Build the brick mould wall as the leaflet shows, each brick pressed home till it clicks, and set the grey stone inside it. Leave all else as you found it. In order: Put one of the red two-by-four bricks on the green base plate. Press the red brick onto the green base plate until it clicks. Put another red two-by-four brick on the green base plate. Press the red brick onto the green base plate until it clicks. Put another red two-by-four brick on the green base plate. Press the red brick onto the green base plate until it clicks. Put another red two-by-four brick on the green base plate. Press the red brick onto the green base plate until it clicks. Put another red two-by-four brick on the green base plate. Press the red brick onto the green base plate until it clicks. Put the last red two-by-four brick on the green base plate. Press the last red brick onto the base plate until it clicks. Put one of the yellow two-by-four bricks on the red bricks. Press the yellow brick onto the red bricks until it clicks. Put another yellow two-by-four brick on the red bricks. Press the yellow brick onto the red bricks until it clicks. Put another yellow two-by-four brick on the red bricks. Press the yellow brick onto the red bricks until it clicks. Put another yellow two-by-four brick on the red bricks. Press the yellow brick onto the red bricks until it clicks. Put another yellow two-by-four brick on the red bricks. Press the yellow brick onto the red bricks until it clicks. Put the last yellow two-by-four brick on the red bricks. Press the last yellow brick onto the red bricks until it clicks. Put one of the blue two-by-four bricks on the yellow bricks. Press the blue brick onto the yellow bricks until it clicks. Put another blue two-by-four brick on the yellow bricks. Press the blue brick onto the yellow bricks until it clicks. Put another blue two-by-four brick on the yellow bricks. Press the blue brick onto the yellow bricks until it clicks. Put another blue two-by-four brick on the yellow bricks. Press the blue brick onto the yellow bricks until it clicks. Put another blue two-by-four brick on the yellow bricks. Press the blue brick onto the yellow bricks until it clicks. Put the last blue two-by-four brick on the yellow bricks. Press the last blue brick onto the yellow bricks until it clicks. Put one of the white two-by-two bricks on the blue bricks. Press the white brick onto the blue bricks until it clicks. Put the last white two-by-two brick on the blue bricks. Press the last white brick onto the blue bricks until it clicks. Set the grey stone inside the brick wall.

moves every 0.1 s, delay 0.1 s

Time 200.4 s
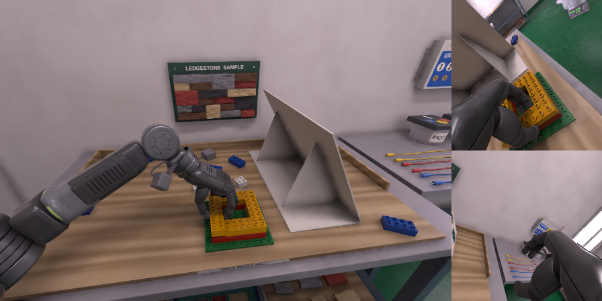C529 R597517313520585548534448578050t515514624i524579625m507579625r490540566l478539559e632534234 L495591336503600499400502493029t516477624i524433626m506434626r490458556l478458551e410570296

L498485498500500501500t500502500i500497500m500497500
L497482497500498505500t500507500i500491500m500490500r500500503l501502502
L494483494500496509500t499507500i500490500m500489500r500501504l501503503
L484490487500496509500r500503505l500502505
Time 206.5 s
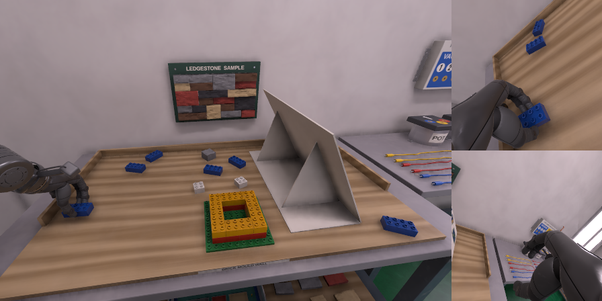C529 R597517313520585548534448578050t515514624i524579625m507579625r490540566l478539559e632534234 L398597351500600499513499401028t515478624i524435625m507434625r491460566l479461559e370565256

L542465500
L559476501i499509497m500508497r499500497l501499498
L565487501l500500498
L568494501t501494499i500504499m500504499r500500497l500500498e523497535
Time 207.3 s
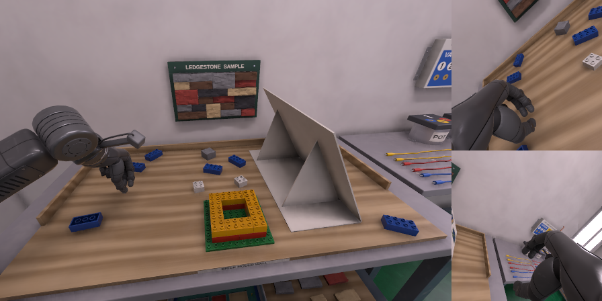C529 R597517313520585548534448578050t515514624i524579625m507579625r490540566l478539559e632534234 L436581351500600499513500401012t515467624i524440625m506440625r490460565l479461559e383560277

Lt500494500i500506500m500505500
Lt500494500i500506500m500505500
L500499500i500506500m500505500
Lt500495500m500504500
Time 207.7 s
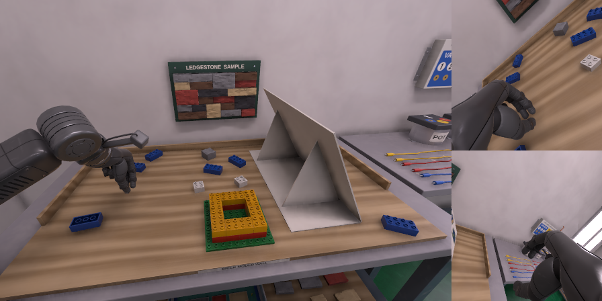C529 R597516313520585548534448578050t515514624i524579625m507579625r490540566l478539559e632534234 L436582351500600500513500401002t515462624i524446626m506446625r490460566l479461559e383560278

L500499499t500498499m500501500
Lt500502500i500496500m500500498
Lt499516502i500483503m499507489
Lt500531503i498464503m499513471
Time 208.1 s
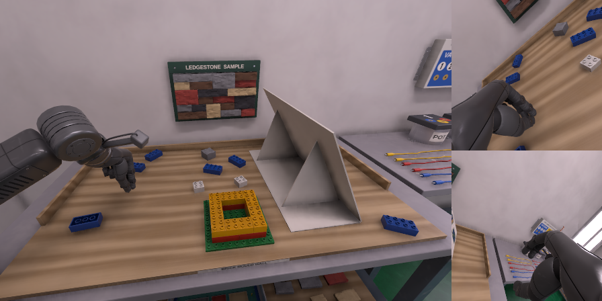C529 R597517313520585548534448578050t515514624i524579625m507579625r490540566l478539559e632534234 L436582351500600499513499401000t515460624i524449626m506448625r490460566l479461559e383560277

Lt500541501i495458500m500509458
Lt501536497i493468497m501501465
Lt500524496i495479495m501497482
Lt500512497i496489496
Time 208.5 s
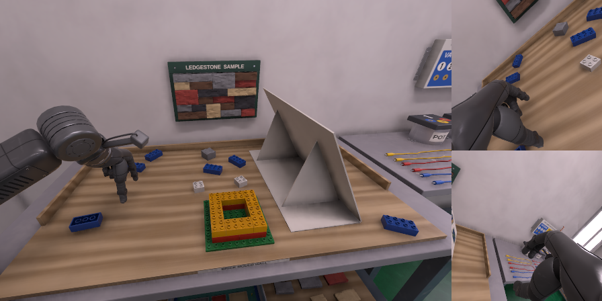C529 R597517313520585548534448578050t515514624i524579625m507579625r490540566l478539559e632534234 L436582351500600499513499401052t515500626i520405627m506460582r490460566l479461559e383560277

Li497494498m500498497
Lt500498501i498501500m500498497
L504499497500504498500t500491501i499505501
L511501495501510496500t500489501
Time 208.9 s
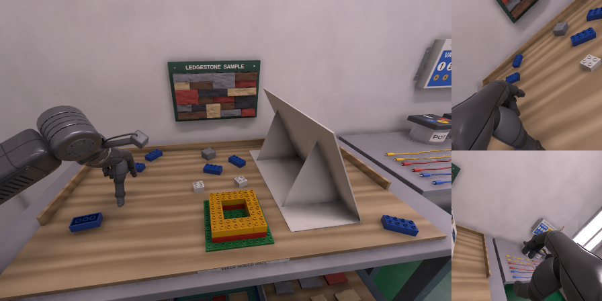C529 R597517313520585548534448578050t515514624i524579625m507579625r490540566l478539559e632534234 L436582351500600499513499401069t515511623i515397625m506457575r490460566l479461559e383560277

L517502493501518494500t500495501i500503500
L520503491500524491500t500499500
L520502491499527490500t500501500i500497498
L519502492498527489500i500496498
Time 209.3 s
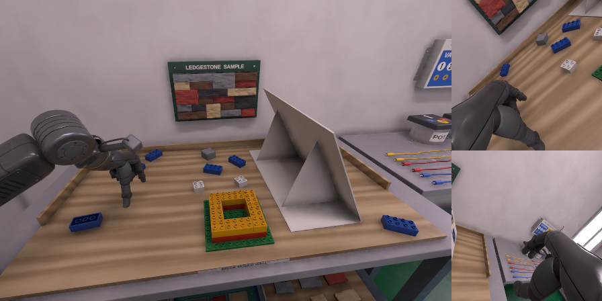C529 R597517313520585548534448578050t515514624i524579625m507579625r490540566l478539559e632534234 L443583348508600499490500400056t515502626i515407627m506456575r490460566l479461559e381563275

L519502493497527490500t500499499i500496498
L519502494496528490500t500498499i500495498
L520503494495528490500t500496501i500496499m500500499
L519503494494528491500t500499500i500491498m500500499
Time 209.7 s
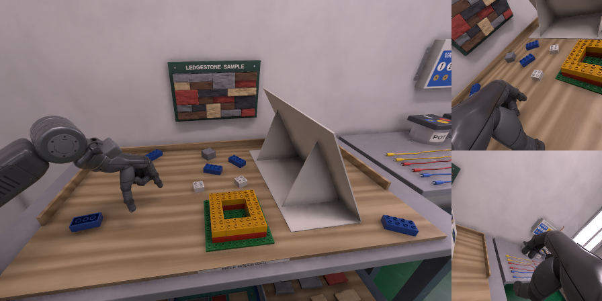C529 R597517313520585548534448578050t515514624i524579625m507579625r490540566l478539559e632534234 L451584345519598489454500411055t515502624i515407627m506456575r490460566l479461559e382567275

L521503493494527492500i500496498m501500500
L523503493493527493500m500500501e522505521
L522503493494523494500i500500499
L518501494495518496500
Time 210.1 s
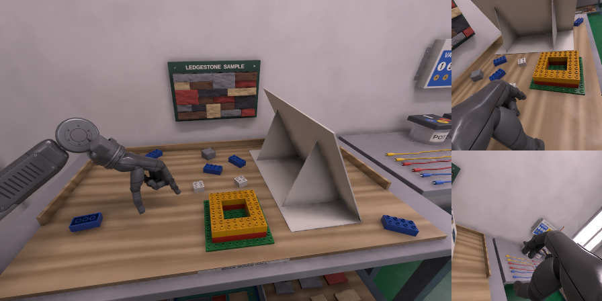C529 R597517313520585548534448578050t515514624i524579625m507579625r490540566l478539559e632534234 L460585342523593472424500435055t515500624i515405627m507456574r490460566l479461559e389570282

L511501495497511498500
L505500497i500494498
Lt500493501i500498500m500500499r500500499
L499499499t500487501i500505501m500500497r500500497l500500498
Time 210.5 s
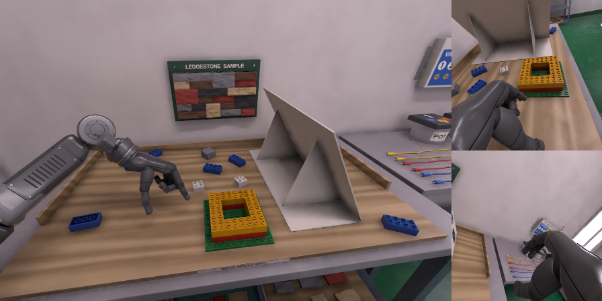C529 R597516312520585548534448578050t515514624i524579625m507579625r490540566l478539559e632534233 L465586340521591464414500450054t515501624i515406627m506456575r490460566l479461559e394570286

Lt500501500i500493498m500500499r500500499l500500499
Li500497498m500500501r500500501l500500501
Li500496498
L498499500i500498499
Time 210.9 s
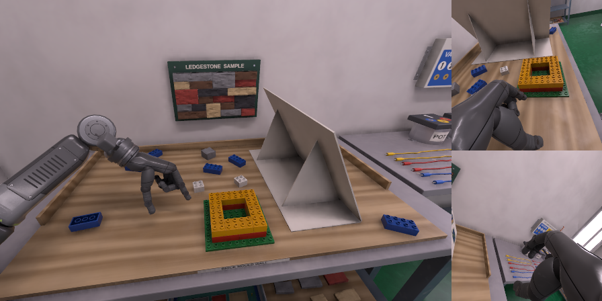C529 R597516312520585548534448578050t515514624i524579625m507579625r490540566l478539559e632534234 L465586340521591464414500450052t515497625i515404627m506456573r490460565l478461559e394570287

hold
hold
Li500494498
Lt500494501i500498500m500500499r500500499l501500499
Lt500488501i500505501m500500497r500500497l501500497
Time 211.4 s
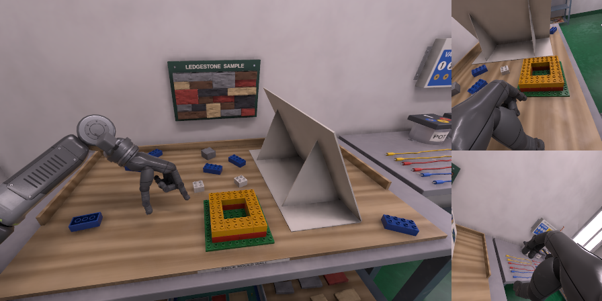C529 R597516312520585548534448578050t515514624i524579625m507579625r490540566l478539559e632534234 L465586341521591464414500449054t515500625i515407627m506456574r490460566l478461560e394570287

Lt500484500i500510501
Li500510501m500500497r500500497l501500497
Lt499511499i499488497m500500502r500500502l500500502
Li499490497m500500503r500500503 B501501502
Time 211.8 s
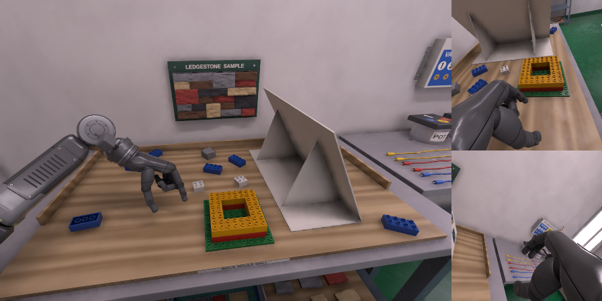C529 R597516312520585548534448578050t515514624i524579625m507579625r490540566l478539559e632534234 L465586340521591464414500449035t515485625i516415628m506456571r490460563l479461557e394570287

B505506512
Lt500504499 B511514528
Lt501495500i501503501m500500499r500500499 B518522545
L495502502499500499500t500501500i500501500m500500501r500500501 B522529557
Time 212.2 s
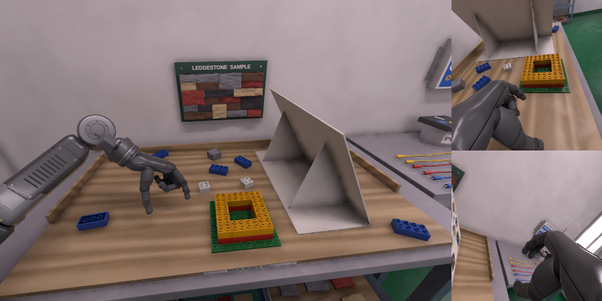C529 R596517313520585548534448578050t515514624i524579625m507579625r490540566l478539559e630534235 L464585341521591464414500449054t514500625i515405625m506456574r490460566l479461559e393571288

Lt500502500m500500501 B525533564
Lm500500501r500500501 B525533565
Li500499500 B524531562
L502496496 B521527554
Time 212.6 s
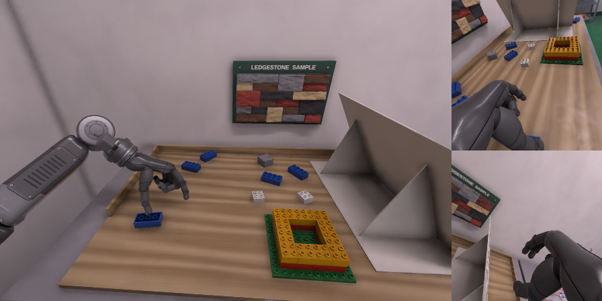C530 R596516313521585548533448579050t515514624i524579625m507579625r490540566l478539559e632533233 L465586340521590463414500449053t515500625i515406625m506456575r490460566l479461559e395571286

B515520540
B508511523
hold
hold
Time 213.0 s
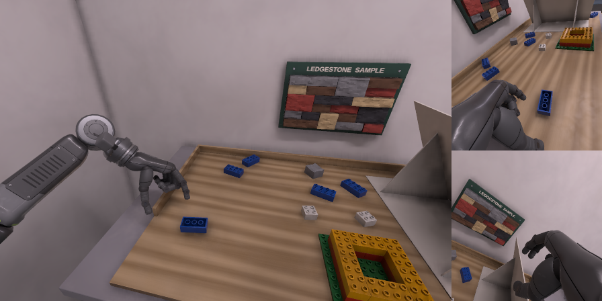C530 R597516312521585548533448579050t515514624i524579625m507579625r490540566l478539559e632534233 L465586340522590463414500449054t515500624i515406626m506456575r490460566l479461559e395570285

hold
hold
hold
hold
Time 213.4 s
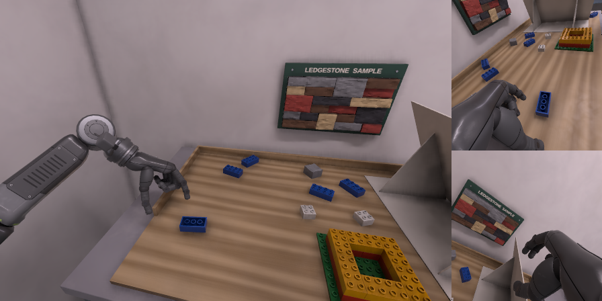C529 R597516312520585548534448578050t515514624i524579625m507579625r490540566l478539559e631534234 L465585341521591463414500449054t515500624i515406626m506456575r490460566l479461559e394571287

hold
hold
hold
hold
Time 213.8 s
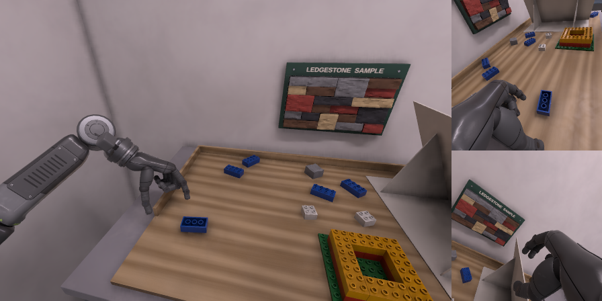C529 R597516312520585548534448578050t515514624i524579625m507579625r490540566l478539559e632534234 L465586340521591463414500450054t515500624i515406626m506456575r490460566l479461559e395570287

hold
L507498497498506499500
L514496494496513498500
L521495493493521497500
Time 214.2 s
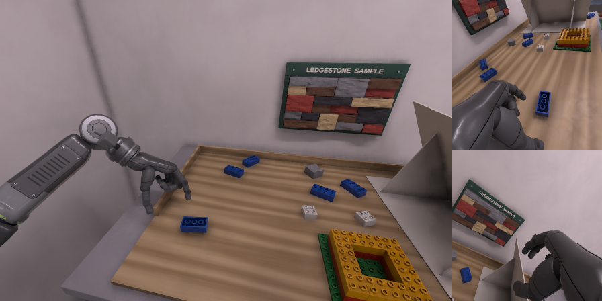C529 R597516312520585548534448578050t515514624i524579625m507579625r490540566l478539559e632534234 L466585340520590461411500454054t515500624i515406626m506456575r490460566l479461559e396571287

L523496493491525497500
L525497493490527497500
L523498492490526498500
L518502493492522499500
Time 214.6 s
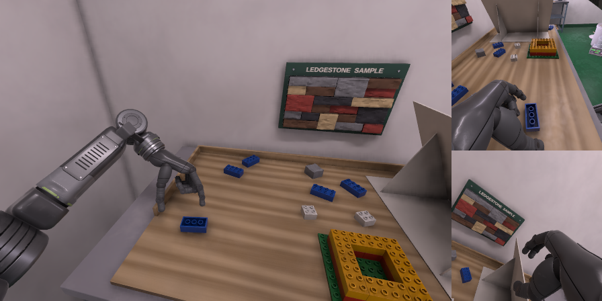C530 R597516312520585548534448578050t515514624i524579625m507579625r490540566l478539559e632534233 L475584337507583445401500487054t515500624i515406626m506456575r490460566l479461559e411569297

L513506495494517500500
L506505497497509500500
hold
hold
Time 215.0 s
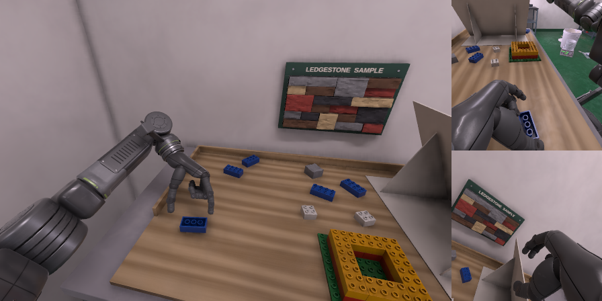C530 R597516312520585548534448578050t515514624i524579625m507579625r490540566l478539559e631534233 L479586335496579438400500507054t515500624i515406626m506456575r490460566l479461559e425568301

hold
L499500499
hold
L499501499
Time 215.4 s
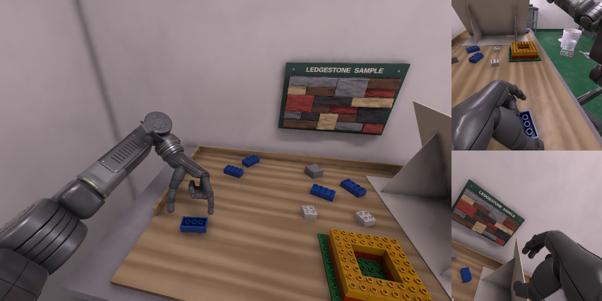C529 R597516312520585548534448578050t515514624i524579625m507579625r490540566l478539559e632534233 L479586335496579439400500506054t515500624i515406626m506456575r490460566l479461559e425568302

hold
hold
hold
L501509499500501500500t500498500i500502500
L502520500t500495500i500504500
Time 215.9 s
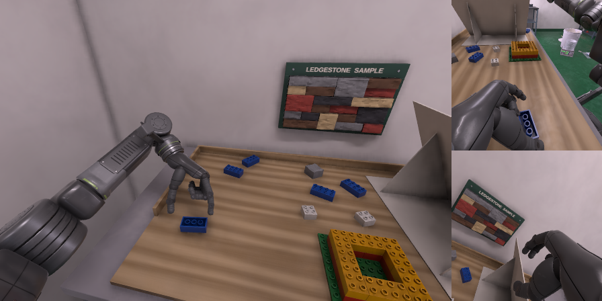C529 R597516312520585548534448578050t515514624i524579625m507579625r490540566l478539559e632534233 L479586335496579439400500506054t515500624i515406626m506456575r490460566l479461559e425568301

L502527500500501500500i500504500
L500525500t500496500i500504500
L499517499t500496500i500504500
L499509498t500496500i500504500
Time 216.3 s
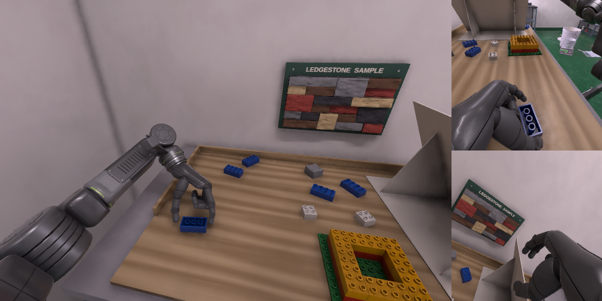C530 R597516312520585548534448578050t515514624i524579625m507579625r490540566l478539559e631534233 L480595335495579439400500508047t515496624i515410626m506456575r490460566l479461559e426572301

Lt500496500i500504500e499498501
L499500499t500496500i500504500
Lt500496500i500504500
Lt501500500i500501500
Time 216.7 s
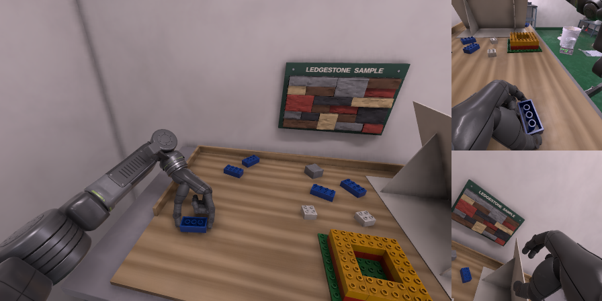C529 R597516312520585548534448578050t515514624i524579625m507579625r490540566l478539559e632534233 L480598335495579439400500508041t515492624i515415626m506456575r490460566l479461559e426573301

Lt501494500i501506500m500500498r500500499l500500499
Lt501488499i501513499m500500497r500500497l500500497
Lt500484499i501516499m500500497l501500497
Lm500500497r500500497
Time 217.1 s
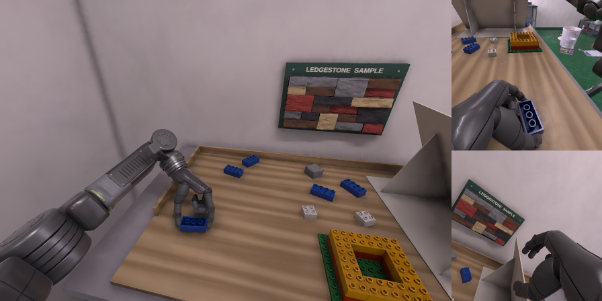C529 R597516312520585548534448578050t515514624i524579625m507579625r490540566l478539559e632534233 L480598335495579439400500508039t515491624i515416625m506456573r490460565l479461558e426573301

Lt500483498i501517498m500500497r500500497l501499498
Lm500500497r500500497l501500498
Lm500500497r500500497l500500498
L499498499m500500497r500500497l500500498
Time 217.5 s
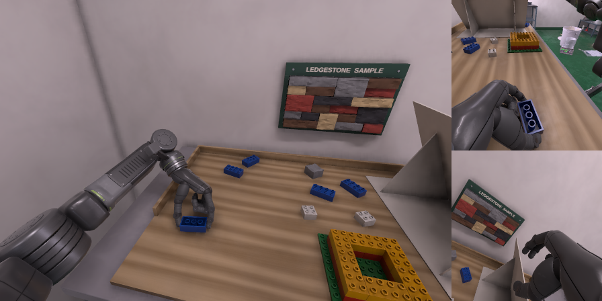C529 R597516312520585548534448578050t515514624i524579625m507579625r490540566l478539559e632534233 L480598335495579439400500508038t515490624i515417625m506456569r490460561l479461555e426573301

hold
Lm500500497r500499497l500499498
hold
Lm500500497
Lm500499498r499499499l500499499
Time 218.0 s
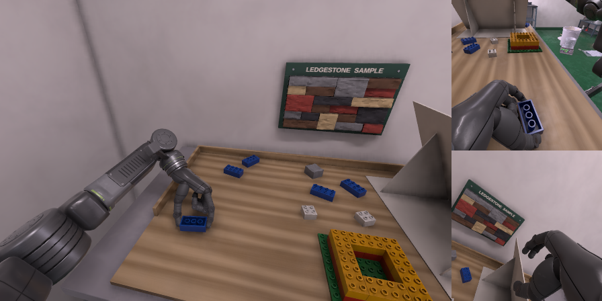C529 R597516312520585548534448578050t515514624i524579625m507579625r490540566l478539559e632534233 L480598335495579439400500507038t514490624i515417625m506456565r490459557l479460552e426573301

L499494498503500500500
L499486497508500500500
L499481496516500499500r500498499
L498482495525500498500
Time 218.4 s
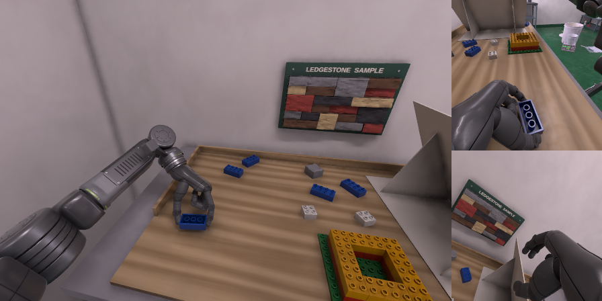C530 R597516312520585548534448578050t515514624i524579625m507579625r490540566l478539559e631534233 L480595335495583444400499508039t514490624i515417625m506455563r490459557l478459551e424572300

L498485494530500497500
L498487493532500497500
L499489493533500497500e464499483
L499490493534500497500
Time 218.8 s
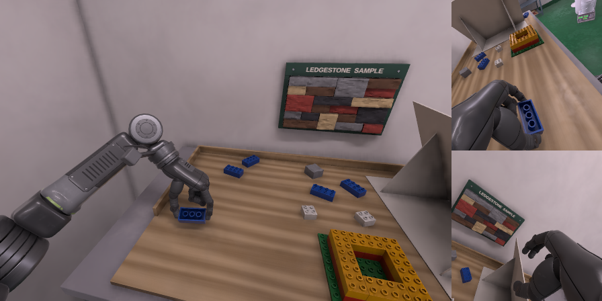C529 R597516312520585548534448578050t515514624i524579625m507579625r490540566l478539559e632534234 L480590334498599483400500508039t514490624i515417625m506455563r490457556l478459551e411572296

L499493492533500498500
L499499492532500498500
L499505493532500497500
L499510494533501497500
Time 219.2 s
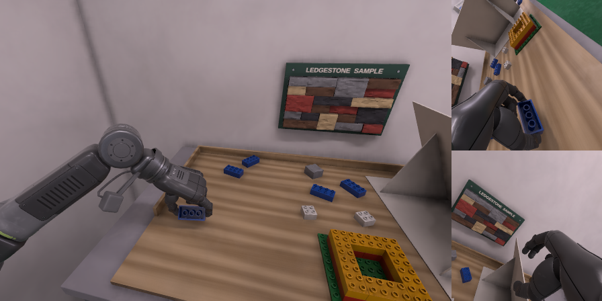C529 R597516313520585548534448578050t515514624i524579625m507579625r490540566l478539559e632534234 L480589334501596529400499507039t514490624i515417625m506455563r490457556l478459551e398573289

L499512494533501497500
L499513494533500498500
L499514494528500498500
L499516496521501498500
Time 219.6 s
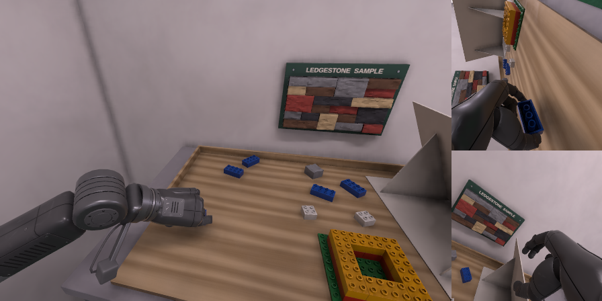C529 R597516313520585548534448578050t515514624i524579625m507579625r490540566l478539559e632534234 L480593334505573568400500507039t514490624i515417625m506455563r490457556l478459551e387580278

L499514498512501499500
L499510499505500500500
L500505499
hold
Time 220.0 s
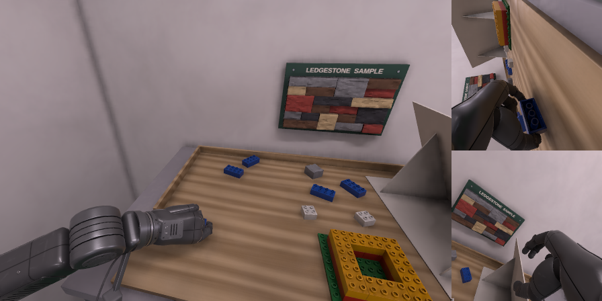C529 R597516313520585548534448578050t515514624i524579625m507579625r490540566l478539559e632534234 L480598333506562578400500508039t514490624i515417625m506455563r490457556l478459551e384585272

L499500499500500500500
L499499499
hold
Lt501487499i501512499
Lt500496500i500504500
L500498500t500501500i500499500
Lt500501500i500499500
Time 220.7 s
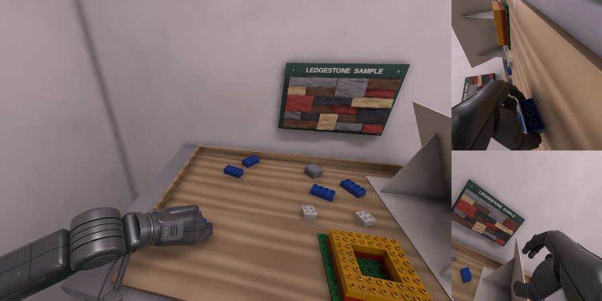C529 R597516313520585548534448578050t515514624i524579625m507579625r490540566l478539559e632534234 L480598333506562578400500508040t515491624i515416625m506455563r490457556l478459551e384586271

Lt500502500i500499500
Lt500502500i500498500
L499496499t500506500i500494500m500500502r500501501l500501501
L499487499t500508500i500491500m500501506r500500503l501502503
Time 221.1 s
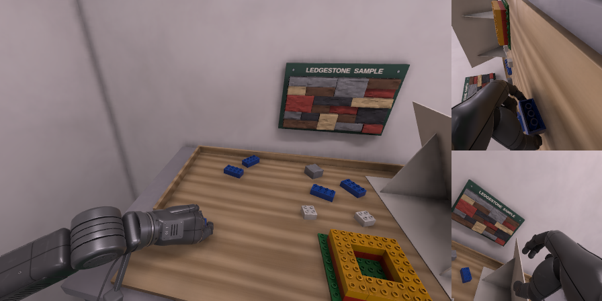C529 R597516313520585548534448578050t515514624i524579625m507579625r490540566l478539559e632534234 L480598333506562578400500508044t515493624i515414625m506455563r490457556l478459551e384586272

L499477499m500500506r500501504l500502505
L500473499m500500506r500503504
L500475499499500500500m500500505r500502505l500500502
L500482501493500500500m500501504r500501505l501500502
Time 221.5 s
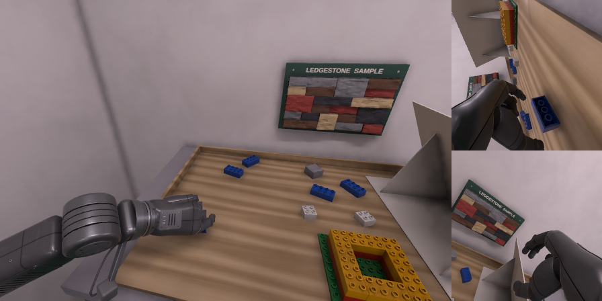C529 R597516313520585548534448578050t515514624i524579625m507579625r490540566l478539559e632534234 L480590333506562578400500508055t515500624i515406625m506456570r490460561l478461556e384582274

L499490502485500501500m500501503
L499495503477500502500r500500502
L500495504472500502500m500500501r500500501l500500502
L500495504469500502500r500500501
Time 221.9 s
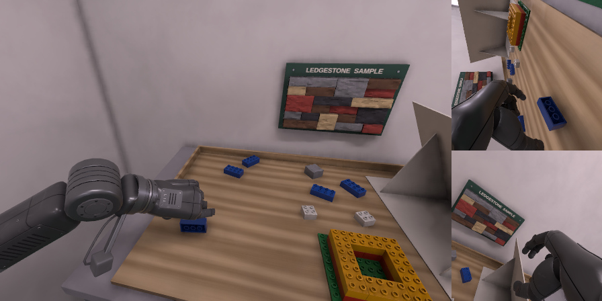C529 R597516313520585548534448578050t515514624i524579625m507579625r490540566l478539559e632534234 L480587334505579562400500508054t515501624i515406625m506457574r490460565l479461558e388577279

L500495504469500502500
L500495503468500502500
L500496504468500502500
L500497504469500503500e527488520
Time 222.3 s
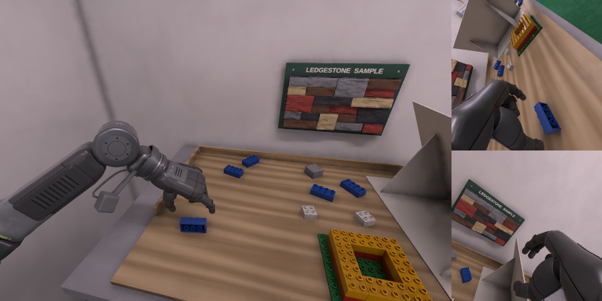C529 R597517313520585548534448578050t515514624i524579625m507579625r490540566l478539559e632534234 L480586334502598522400500508054t515501624i515406625m506457574r490460566l478461559e397572288

L500498505469500503500e529489519
L500498505469499503500e531491517
L500499505469499502500
L499500504469500502500
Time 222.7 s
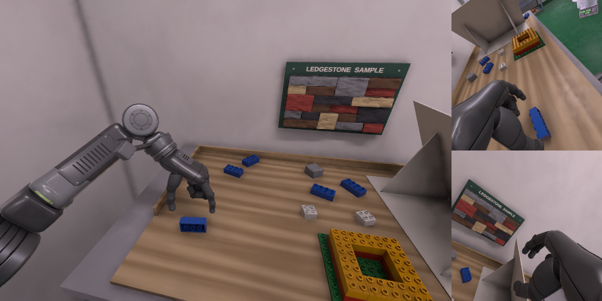C530 R597516312520585548534448578050t515514624i524579625m507579625r490540566l478539559e632534234 L480585334498598478400500508054t515501624i515406625m506457574r490460566l478461559e409568296

L499500504470500502500
L499500504475500502500
L499501503482500502500
L499500501490500501500
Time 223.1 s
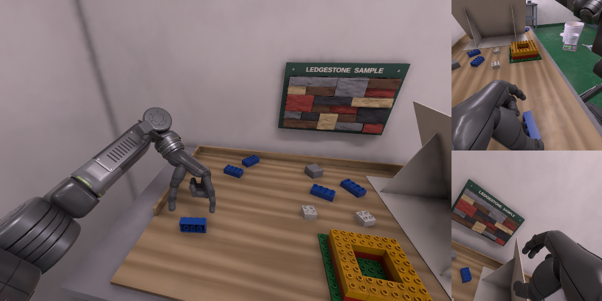C530 R597516312520585548534448578050t515514624i524579625m507579625r490540566l478539559e631534233 L480585335496582443400500508054t515501624i515406625m506457574r490460566l478461559e423567301

L499499499
hold
hold
hold
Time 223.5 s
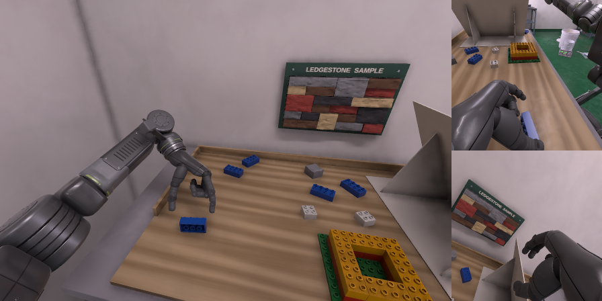C529 R596516312520585548534448578050t515514624i524579625m507579625r490540566l478539559e632534234 L480585335495579438400500508054t515501624i515406625m506457574r490460566l478461559e427566302

hold
L499512499t500497500i500503500
L499524499t500495500i500505500
L498529499t500495500i500505500
L499525500t500495500i500505500
